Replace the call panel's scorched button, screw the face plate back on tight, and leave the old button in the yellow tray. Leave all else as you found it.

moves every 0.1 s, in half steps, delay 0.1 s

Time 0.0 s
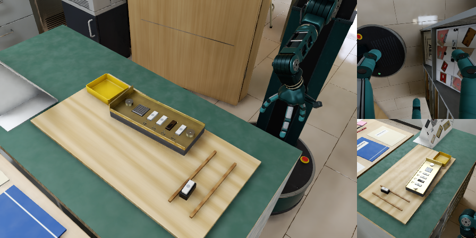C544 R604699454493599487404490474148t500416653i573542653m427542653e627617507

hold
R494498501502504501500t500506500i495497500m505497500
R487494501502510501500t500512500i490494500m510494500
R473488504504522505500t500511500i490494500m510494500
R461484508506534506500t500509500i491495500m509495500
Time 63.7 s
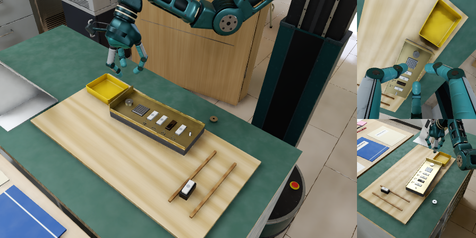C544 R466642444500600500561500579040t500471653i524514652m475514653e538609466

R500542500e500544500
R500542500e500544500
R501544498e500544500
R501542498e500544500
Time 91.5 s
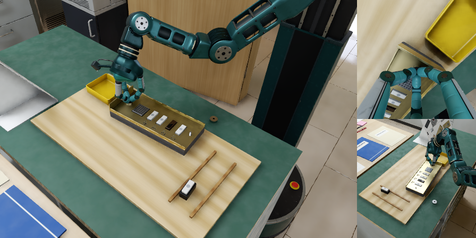C544 R466668444498600500532501595003t500491651i509505651m491505651e534627467

R502518501501412496500i501501502m498501502
R502500504499500494500t500496502
R504484505501574496500i502501502
R504476501499612497500t500497502i503502502
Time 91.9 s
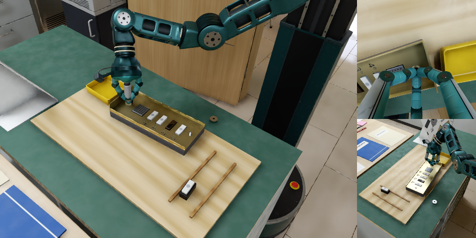C544 R466668444500600500499500600005t500488652i509505653m491505652e532624467

R505478496500622500500t500500501i501500500
R505508496500626500500t500501499m500500499
R502534497499604502500t500502499m501500499
R500540500499518502500
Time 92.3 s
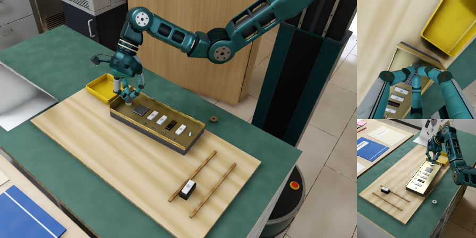C544 R467667444501600500575500566007t500488653i510506653m490506653e541634464

R500528500500428500500
R502526501502380497500
R502526501502370497500
R502526501502370497500t500498501m499501501
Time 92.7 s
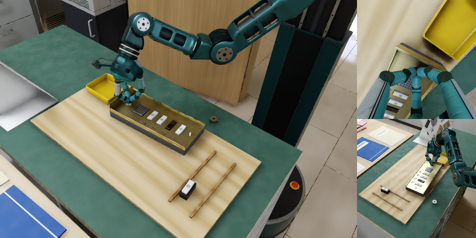C544 R466668444499600500538500593003t500490652i508505652m491505651e534627467

R503522502501390496500m499501502
R503506502499472494500t500497502i503502502m498501502
R502488504499556494500i504502502
R503478502499604497500t500497502m497502502
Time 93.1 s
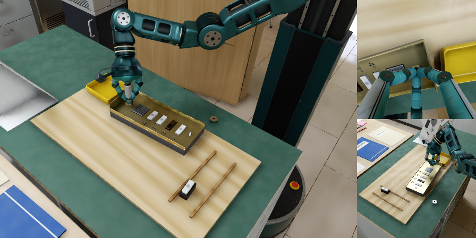C544 R466668444500600500494500600004t500489652i509505652m491505652e531623467

R503474499500620500500t500499501m499501501
R507498497500626500500t500501500i499500500m500500499
R504528498499620502500t500501499i499499499
R501540498500544500500t500501499
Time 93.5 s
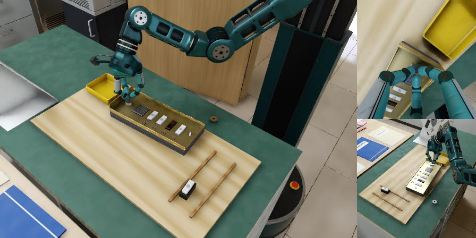C544 R467666444501600500571500571008t500488653i511506653m490506653e540634465

R498532499500450500500
R502526501501390498500m500500501
R502526501501372498500
R502526501502370497500i502501502
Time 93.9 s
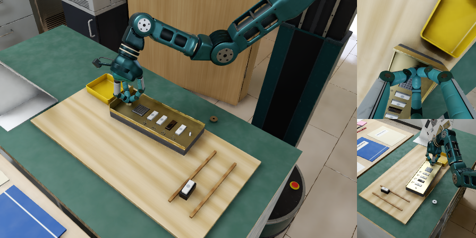C544 R466668444498600500544501590003t500490651i509505651m491505651e535629467

R502524501501376496500t500497502
R503510502501444496500m498501502
R503492502499534494500t500496503m497502503
R503478502499594497500i503502502
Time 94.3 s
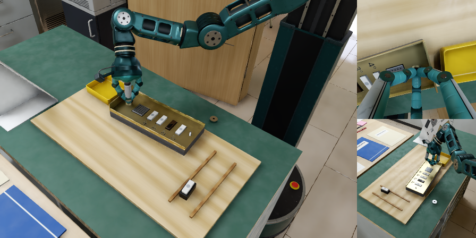C544 R466668444499600500490499599003t500490652i509505652m492505652e530622467

R503472499498616499500m498501501
R507476497498598499500t500501499i500500499m500500499
R505488496498552499500
hold
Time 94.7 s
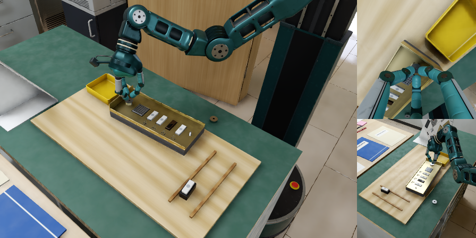C544 R466663444500600499556500583007t500488653i510506653m490506653e537630466

hold
R499500502500500500500
hold
hold
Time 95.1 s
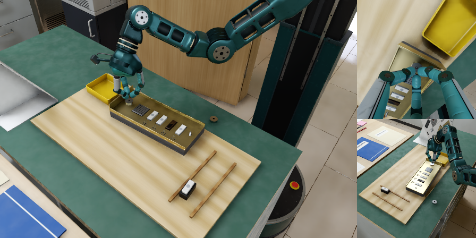C544 R466663444500600499558500582007t500488653i510506652m490506653e537631466

R501522498502548501500
R501542498502582501500
R501546498502526501500
R501530498502436501500
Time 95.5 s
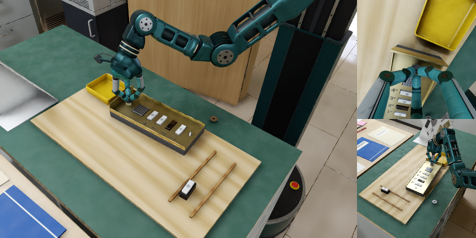C544 R466668444500600500581500558006t500489652i510506652m490506652e541634464

R503526502503384499500i500500501
R502526504501372498500
R501526503501370496500
R501522503501386496500
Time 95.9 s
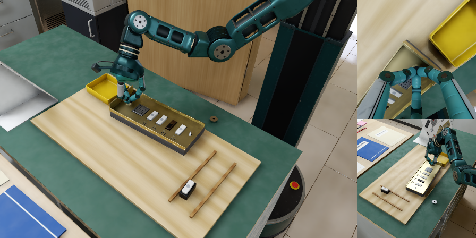C544 R466668444497600500518500598003t500490651i508505652m491505651e532625467

R502506501501466496500t500497502i502501502m498501502
R501486503499554497500
R502476501501606498500t500497502i503502502
R504474501500622500500i501501500
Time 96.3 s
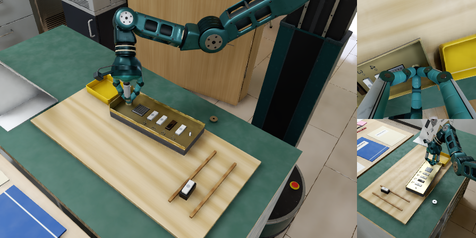C544 R466667444499600500512500599006t500488653i510506653m490506653e534627467

R506500499500626500500t500501500
R502528497499620502500t500501499i499500499m500500499
R499540497499546502500t500501499
R498532499500452500500
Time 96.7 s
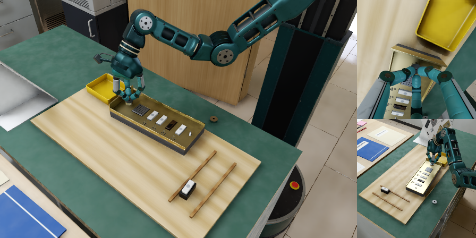C544 R467668444500600500581500558006t500489653i510506652m490506652e541635464

R501526503503390499500m500500501
R503526502502372497500
R501526503502370497500i502501502m499501502
R502524501501376496500t500498502
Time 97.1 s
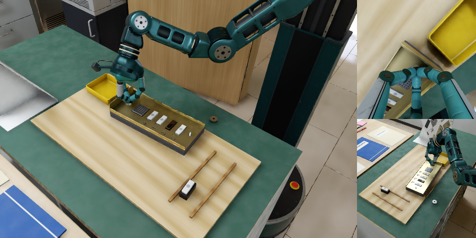C544 R466668444498600501523500597002t500490651i508505651m492505651e533625467

R503508502499446497500t500497502i503502502m497502502
R503490502499538497500
R503478502499600497500t500497502i504502502m496502502
R503472499498620499500i502501500m498501501
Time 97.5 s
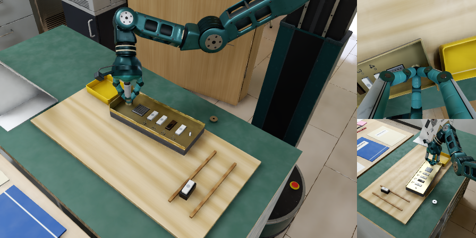C544 R466667444499600501508499600007t500488653i510506653m490506653e533627467

R506494499498624499500t500501500i500500499m501500500
R504524498500624500500i499499499
R501540496500564500500t500501499
R499534497500468500500
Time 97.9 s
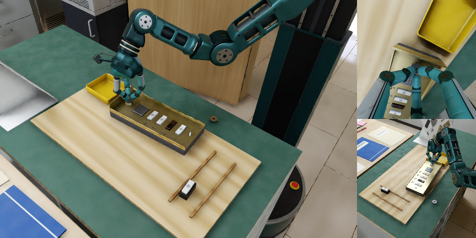C544 R467667444500600500580500560007t500488653i511506652m490506653e541635464

R501526503501398498500
R501526503501374498500
R501526503502370497500t500498501m498501501
R501526503502370497500i501501501m497502501
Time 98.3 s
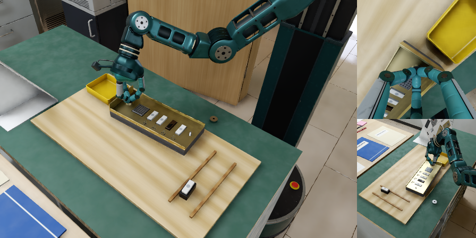C544 R466668444498600500527500596003t500490651i509505651m492505651e533626467

R502512501501430496500m497502502
R503494502498522496500t500497502i502501502m496502502
R503480502499590497500t500496503m496502503
R504472501498618499500
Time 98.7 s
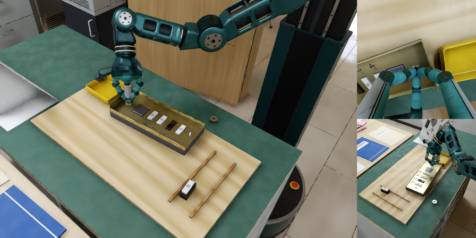C544 R466667444499600500504500600006t500488652i510506653m490506652e533626467

R506486499500624500500t500501500m501500500
R504518498500626500500i499500499
R501538496500582500500
R499538497500488500500
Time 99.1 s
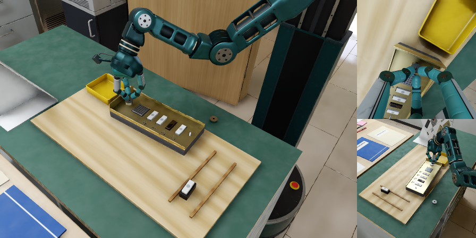C544 R467667444500600501578500562007t500488653i510506653m489506653e541635464

R502526501501410498500
R502526504501376498500
R502526504502370497500t500498501
R501526503502368497500t500497501i501501501
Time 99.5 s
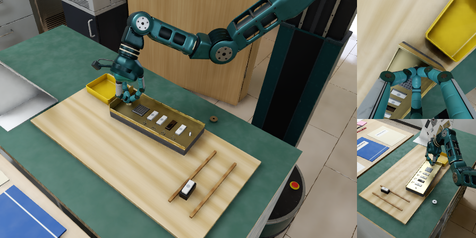C544 R466668444498600500532501595003t500491652i509505652m491505652e534627467

R501516503501412496500
R502498504499502494500m498501502
R502482504499578497500t500496502i502501502m497502502
R504474501500614500500
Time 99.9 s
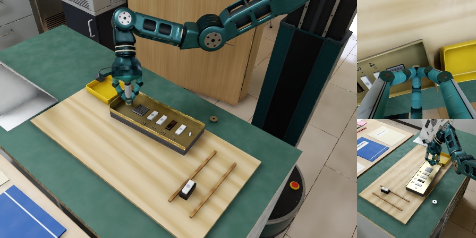C544 R466668444499600501500499600005t500488652i509505652m491505653e532625467

R507482497500624500500t500501500i501500500m499500500
R505512496498628499500i499500499
R501534496497598501500m501499499
R498538499500506500500
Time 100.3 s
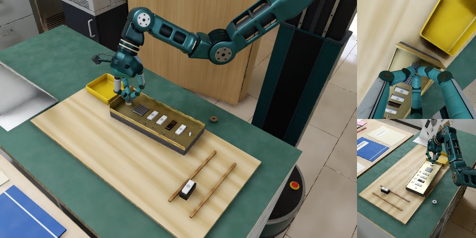C544 R467666444500600500576500565007t500488653i510506653m490506653e541635464

R500528500503422499500
R502526504501380498500
R503526502502370497500t500498501m499501501
R502526504502368497500t500497501i502501501
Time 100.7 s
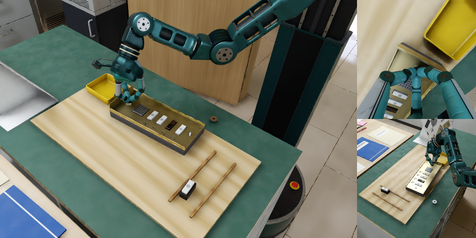C544 R466668444498600500536501593003t500490651i508505651m491505651e535628467

R503520502501398496500t500497502m498501502
R502502504499484494500i503502502
R502484504501566496500t500496503m497502503
R503474502501610498500
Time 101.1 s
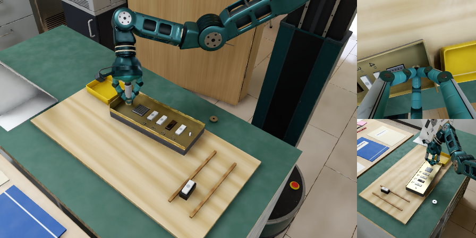C544 R466668444499600500497499600005t500489652i510506652m491505652e532624467

R505470496499614502500t500499500i500500501m499500500
R505482496497576501500t500501499i499500499m501500499
Rt500502499
hold
